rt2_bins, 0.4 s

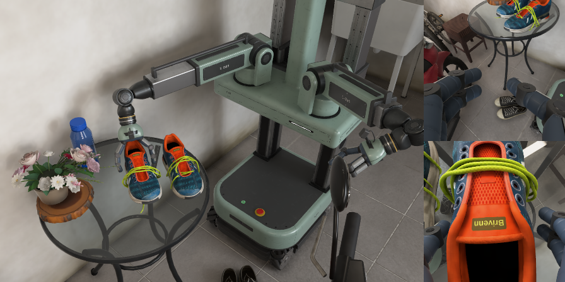R 670 -214 741, 25 44 -86, 87 -50 0, 106, tips 0 -62 145, 12 61 147, -12 61 147. L 390 396 908, 57 -63 -53, -79 -59 -15, 30, tips 0 24 146, 12 -23 146, -12 -23 146. Camera 1319 698 1758, -58 -50 -64, -65 76 1

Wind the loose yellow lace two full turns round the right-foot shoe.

0 116 116 171 128 128 128 40 128 128 128 128 128 128 128 128 128 128 128 128 128 128 128 194 128 128 128 128 128 128 128 128 128
